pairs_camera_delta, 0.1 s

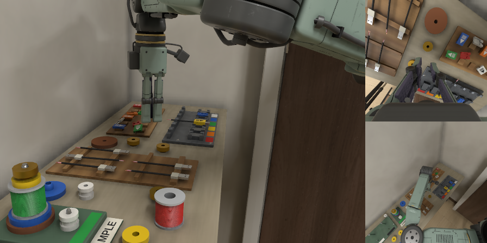R -74 -21 700, -4 95 31, -31 -31 90, 20. Base. Camera 276, 4 -95 -30

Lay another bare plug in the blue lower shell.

position x=-36 y=+21 z=-49 rotation rx=-1.0 ry=+16.3 rz=+5.7 | base forward=+0 left=+0 turn_left=+0.0
